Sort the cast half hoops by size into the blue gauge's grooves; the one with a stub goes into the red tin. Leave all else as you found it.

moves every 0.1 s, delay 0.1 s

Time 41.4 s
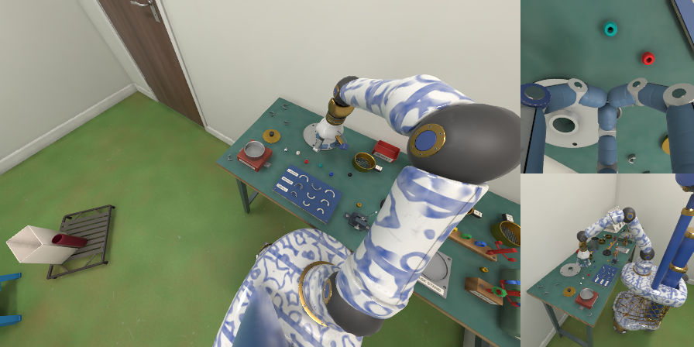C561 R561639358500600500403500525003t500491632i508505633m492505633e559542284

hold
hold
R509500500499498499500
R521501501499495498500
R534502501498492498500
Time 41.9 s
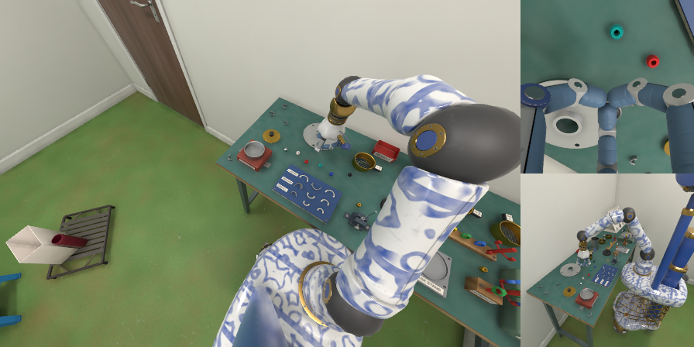C561 R564639358501600500403501522003t500491632i508505633m492505633e560543284

R543502501497489497500
R551502503497487496500
R554502502496487496500
R554502502496487496500
R555503502496487496500
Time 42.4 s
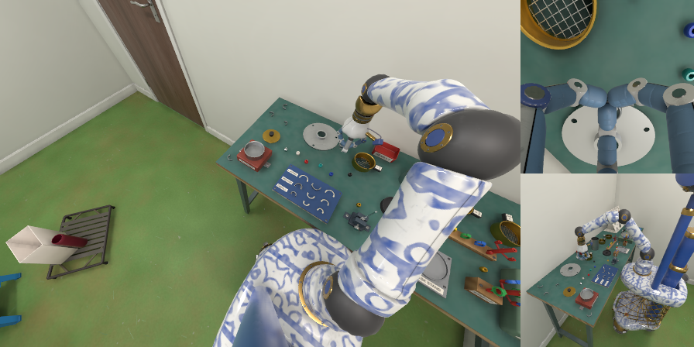C561 R589641358507600494400507500003t500491632i508505633m492505633e569547287

R555503502496487496500
R555502502496487496500
R554502502496487496500
R553503502495487496500
R551503502495487497500
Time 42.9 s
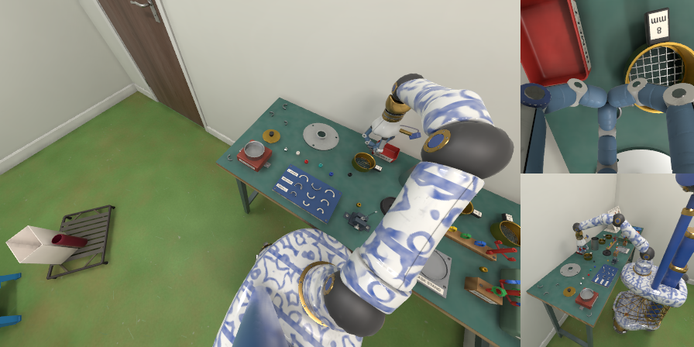C561 R620642359515598489404512475003t500491632i508505633m492505633e580557292

R546502502496488497500
R534501502497492497500
R522501502498495498500
R511501501499497499500
hold
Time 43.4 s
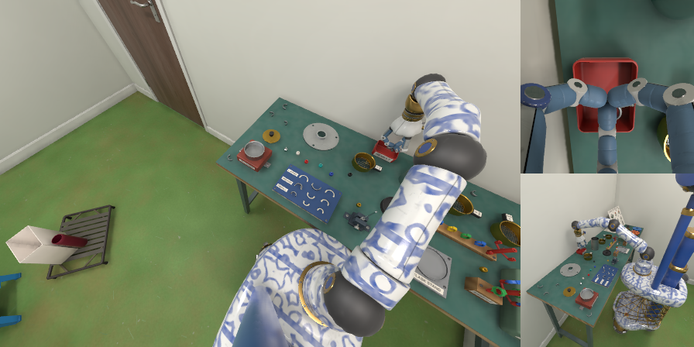C561 R639643359521597485410513458003t500491632i508505633m492505633e589570297

hold
hold
hold
R500508500
R500516500
R500518500
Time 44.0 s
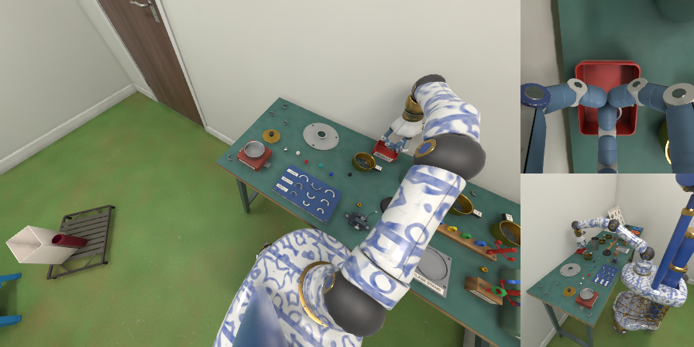C561 R639645359521597485410513458003t500491632i508505633m492505633e589571297

R499516500
R500509500
R500503500
Rm504496497
hold
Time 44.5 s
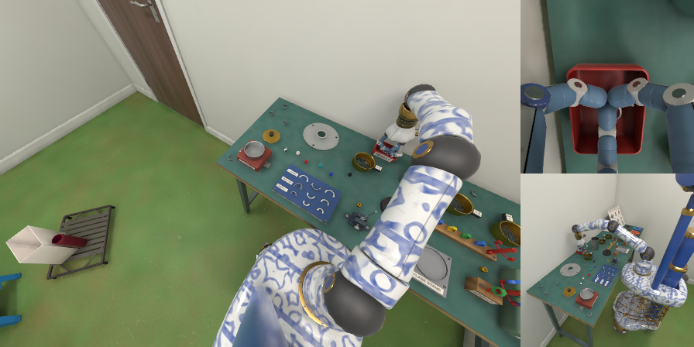C561 R639651359521597485410513458003t500491632i508505633m491505633e590573298

Rt500502498i497498497m503497497
Rt500501499i499499499m501499499
Rt500499500i501501501m500501500
Rt500498500i502502501m499501500
Rt500497500i503502501m498501500
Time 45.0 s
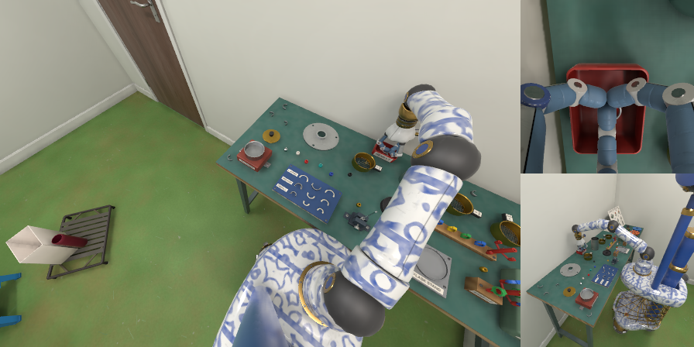C561 R639651359521597485410513458003t500490632i508504632m491505633e590573298

Rt500495500i505503500m495503500
Rm496502500
hold
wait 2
R500499500
R500496500
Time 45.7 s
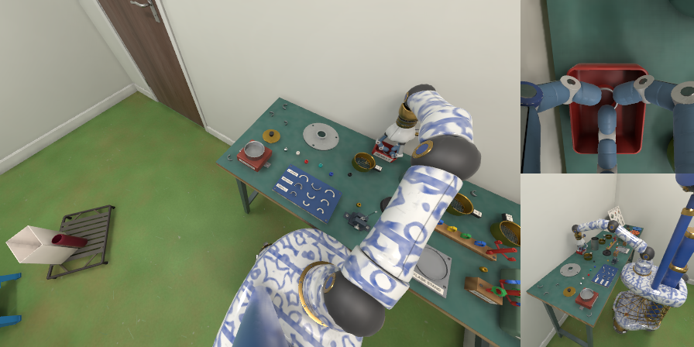C561 R639651359521597485410513458014t500485632i513507632m487507633e590573298

R500492499
R499485499
R495480499
R480480499500499501500
R463484498500498502500
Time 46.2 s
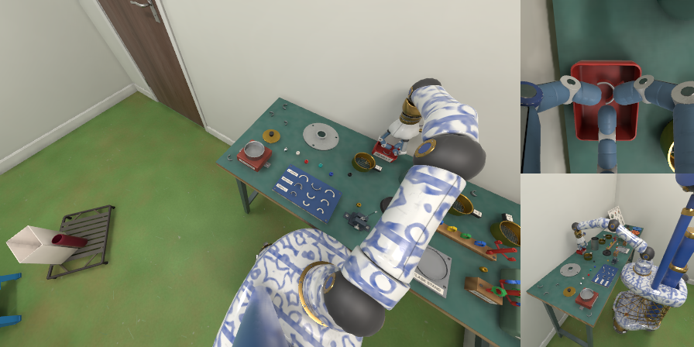C561 R638645359521597485410513458014t500485632i513507632m487507633e588570297

R449488498500497502500
R442492497501496503500
R441494496501496503500
R439495496500496503500
R439497497500497503500
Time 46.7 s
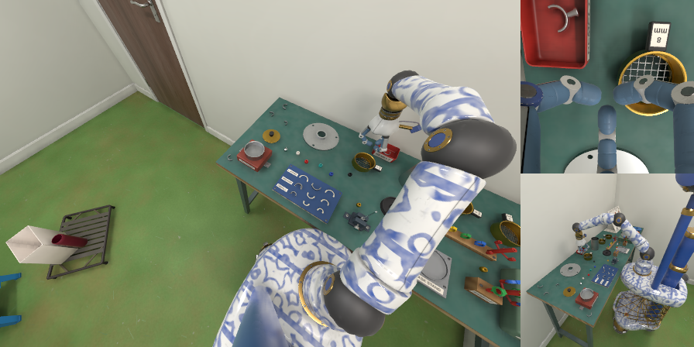C561 R611639358518598488413511453014t500485632i513507632m487507633e577555291

R439497497500497504500
R439497496500496504500
R440497497501496503500
R440496497501496503500
R439496497501496503500
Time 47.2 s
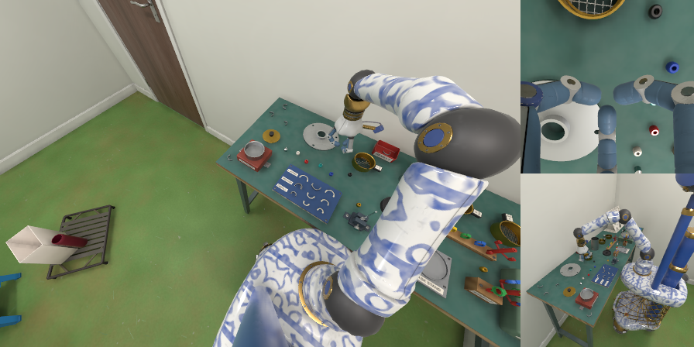C561 R578638357514598490416507447014t500485632i513507632m487507633e566546287

R440497496501496503500
R440497496500496504500
R439497497500497504500
R440497497501497503500
R440496496501496503500
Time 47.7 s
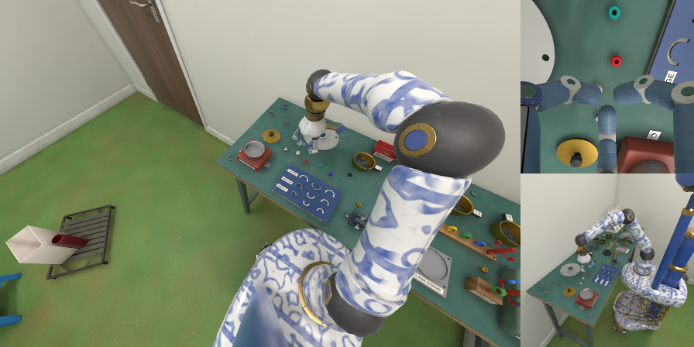C561 R544636356510599493419504441014t500485632i513507632m487507633e555544287

R440496496501496503500
R440497497501496503500
R439497497502496503500
R440497497502496503500
R439497497501496503500
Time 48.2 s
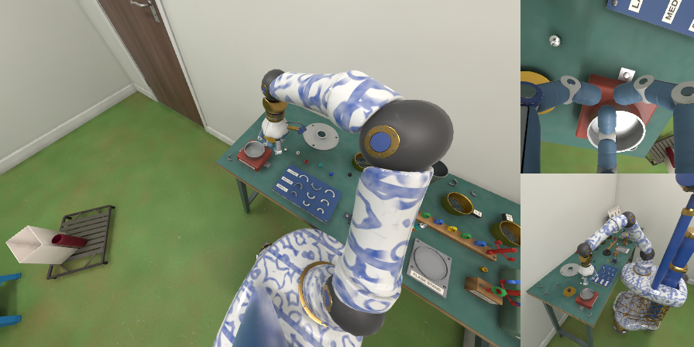C561 R511634355506600496424502435014t500485632i513507632m487507633e544545289

R440498497501496503500
R441500497502496503500
R443504497502496503500
R449508497501497503500
R463513498501498502500
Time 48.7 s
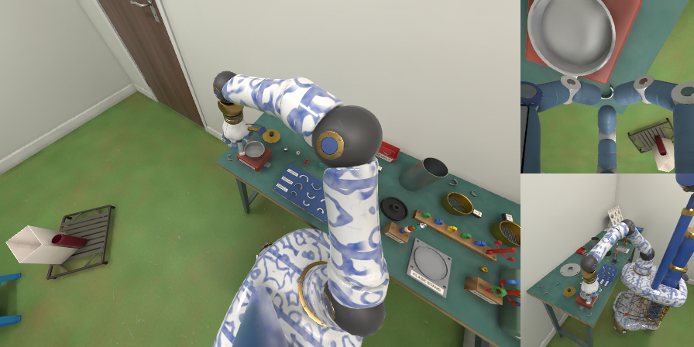C561 R477634354502600499429501429014t500485632i513507632m487507633e529553295

R480515499
R492510499501499501500
hold
hold
hold
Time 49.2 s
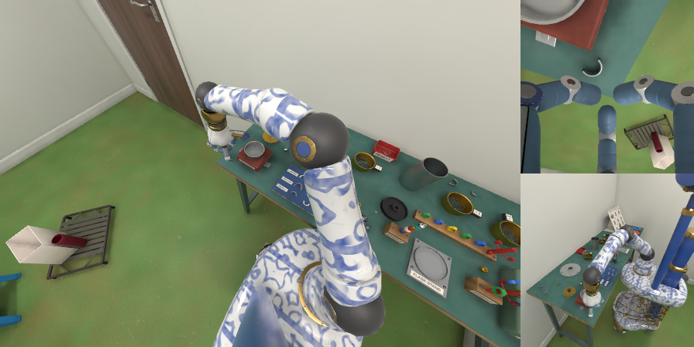C561 R466639353500600500431500428014t500485632i513507632m487507633e523558298

R498510504500506500500t500497500i502502500m498501499
R495522507500511500500
R496531507500510500500m498501500
R498532504500506501500
R499525501
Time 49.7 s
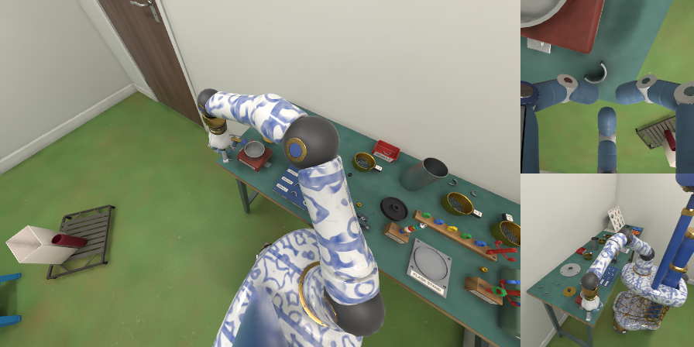C561 R465648355500600500423500436019t500482632i515509632m485508632e521562300

R500516501500501500500
R500507500
hold
hold
hold
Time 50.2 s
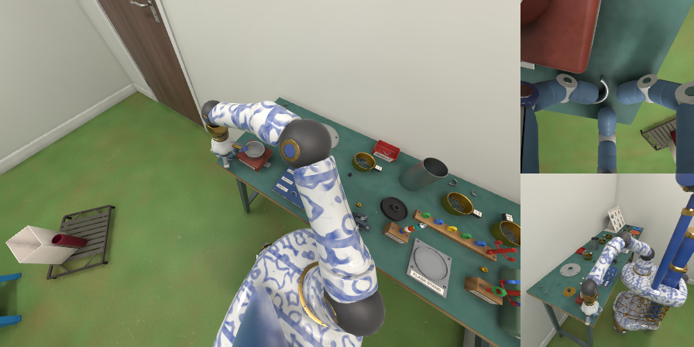C561 R465656356500600500421500438020t500482632i515509633m485509633e519565302

Rt500505500i496497500m504498500
hold
Rt500505500i496497500m505498500
Rt500504500i496498500m505498500
Rt500504500i496498500m504497500
Rt500504500i495498500m504497500
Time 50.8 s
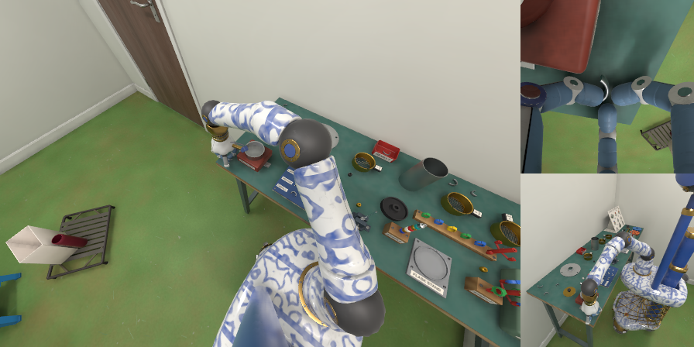C561 R465656356500600500421500438009t500488632i511506633m489506633e520565302

Rt500504500i495497500m504497500
Rt500499500i499500499m501500499
Rt500502498i498498497m503498497
Rt500503497i496497495m505497495
R500495500i496497497m504497497
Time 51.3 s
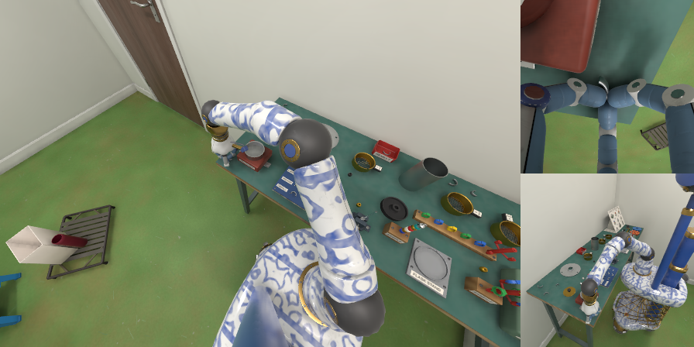C561 R465656356500600500421500438003t500490633i507505633m493505633e520565302

R500485500t500504498
R504474499500507500500
R510465498500518500500
R517466497500528500500m503496497
R521475496500535500500
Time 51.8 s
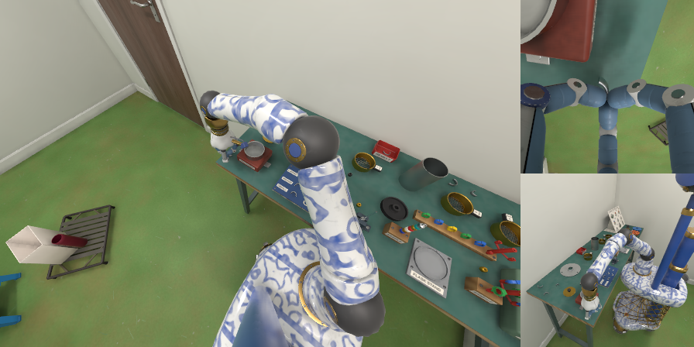C561 R467646355500600500414500449002t500490633i507505632m493505633e521560299

R523484496500539499500
R523489496499540499500
R522492496499540500500
R523495496500541500500
R523496495500541500500
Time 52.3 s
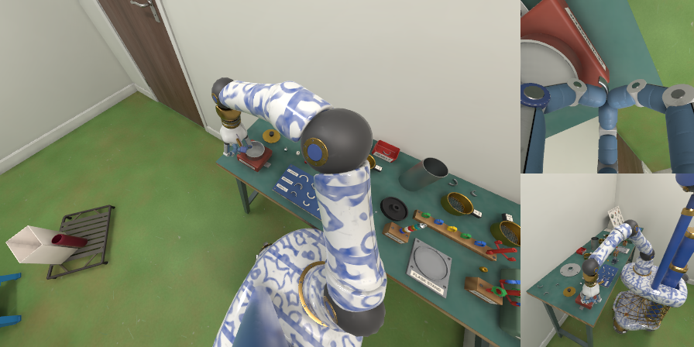C561 R479637353500600500402500518002t500490633i507505632m493505633e526550291

R523497495500541500500
R522498496499540500500
R522499496499540500500
R523499496500540499500e500491488
R523498496500541499500e500492487
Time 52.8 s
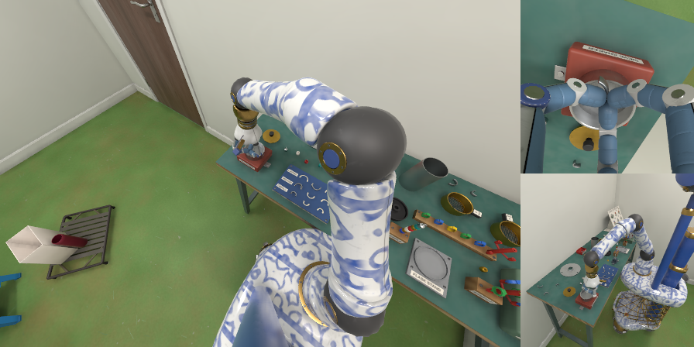C561 R492635350500600500449500586002t500490633i507505632m493505633e529542283

R522498496500540500500e502493489
R523499496499540500500
R521498495499537500500
R518498496500531499500
R513499498500522499500t500504497i497497498m502495498
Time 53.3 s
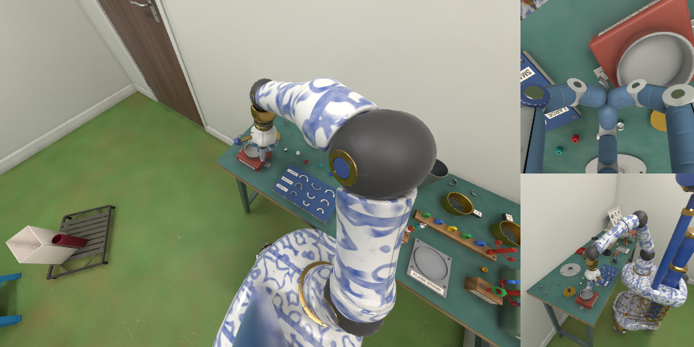C561 R503634348500600500515500599002t500490633i507505632m493505633e530539278

R505500499500510500500
hold
hold
hold
B500497500
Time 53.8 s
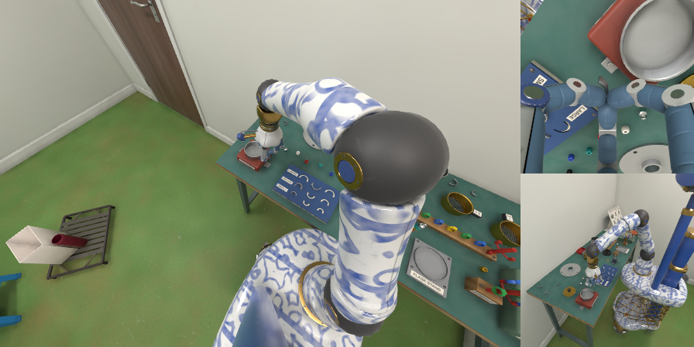C561 R507634347500600500535500594002t500490633i507505633m493504633e531538277

B500489500
B500478500
B501466500
B501456500
B501448500
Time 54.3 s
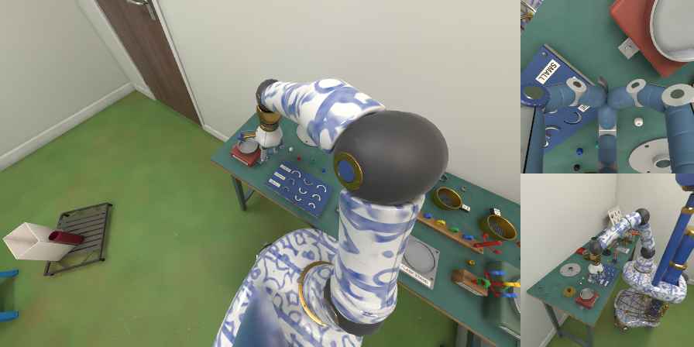C561 R507634347500600500534500594002t500490633i507505633m493504633e529538278

B502443500
B502440500
B501439500
B501441500
B501445500
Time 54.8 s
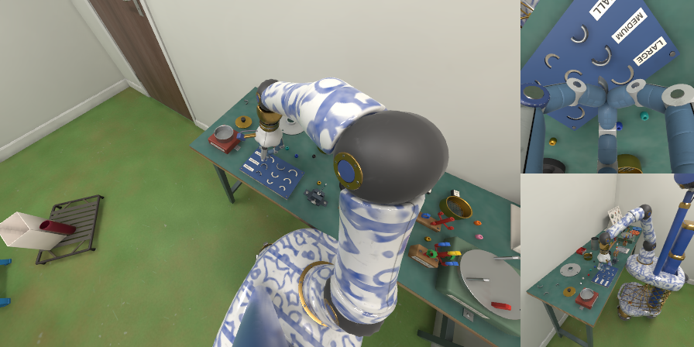C561 R507634347500600500534500594002t500490633i507505633m493504633e528539279

B501452500
B501461500
Rt500505496i498497498m501496498 B501471500
B501482500
hold
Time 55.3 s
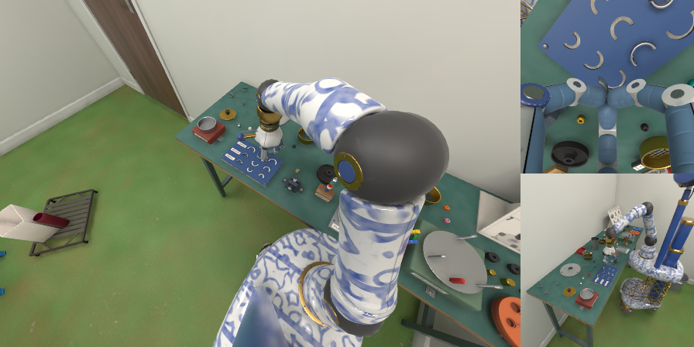C561 R506634347500600500534500594002t500490633i507505633m493504633e531538277

hold
hold
hold
R501501499
R501508499500503500500
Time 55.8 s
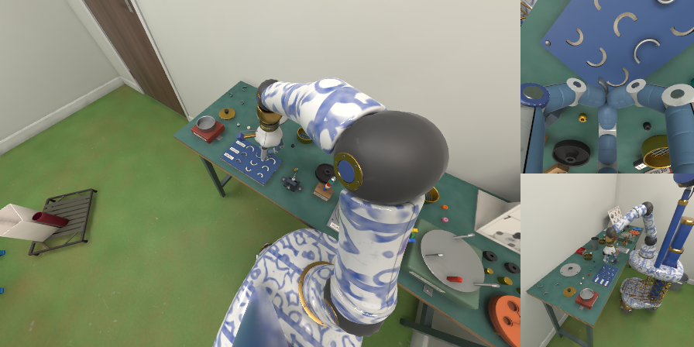C561 R507634347500600500534500594002t500490633i507505633m493504633e531538277

R502517498500506500500
R502527497500507500500
R501532497500506500500
R501527499
R500519500
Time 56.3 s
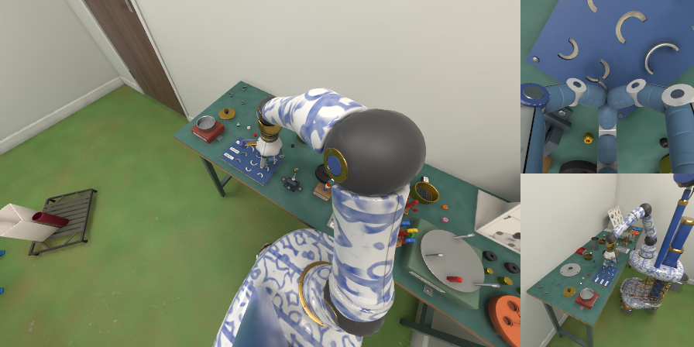C561 R507647346500600500543500590002t500490633i507505633m493504633e529541280

R500510499
hold
hold
hold
R500502500500503500500
R499505500500505500500
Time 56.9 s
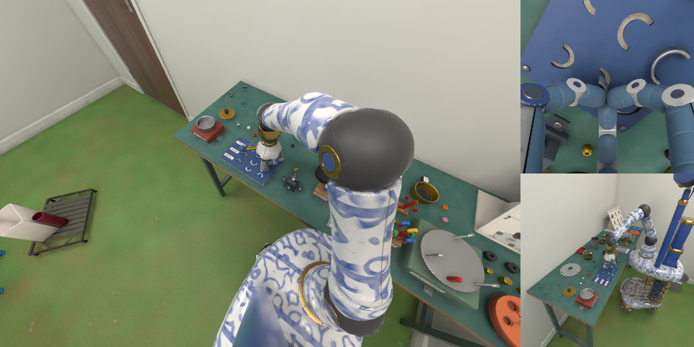C561 R507651346500600500543500590002t500490633i507505633m493504633e529542282

R499506500
R500506500
hold
R500502499
R501501500
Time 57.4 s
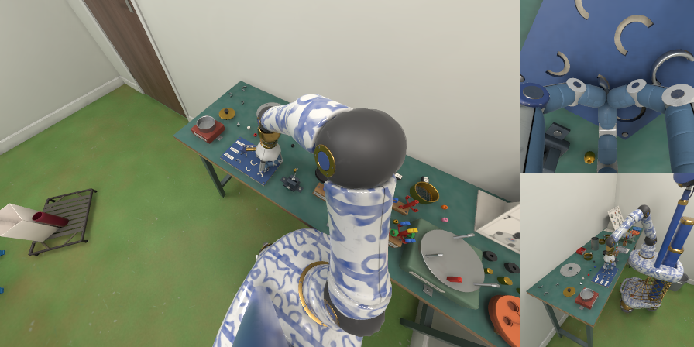C561 R507653346500600500547500588002t500490632i507505633m493504633e528543283

hold
hold
Rt500504498i499497499m502497498
Rt500501499i500499499m501499499
Rt500499500i501500500m499500500
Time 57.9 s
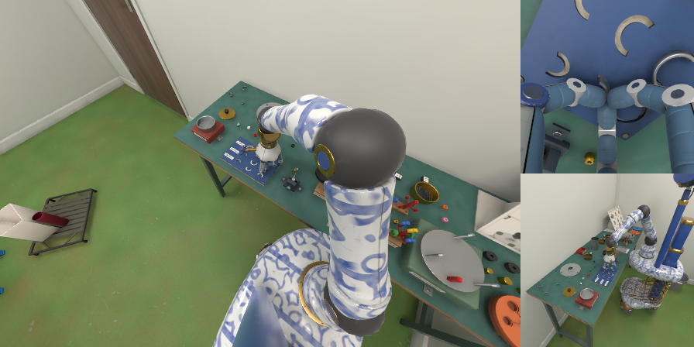C561 R507653346500600500547500588002t500490632i507505633m492504633e528543283

Rt500498500i501501500m499501500
Rt500498500i502501500m498501500
Rt500497500i503502500m497502500
Rt500496500i504502500m496502500
Rt500497500i504502500m496503500
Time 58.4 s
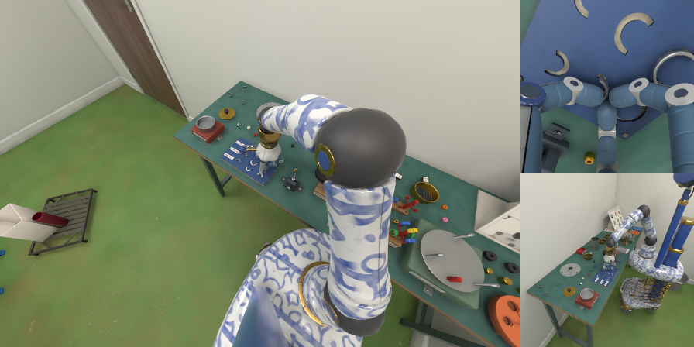C561 R507654346500600500547500588008t500487632i509506633m490506633e528543283

Rt500499500m497502500
hold
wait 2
R500499500
R500496500
R500492500
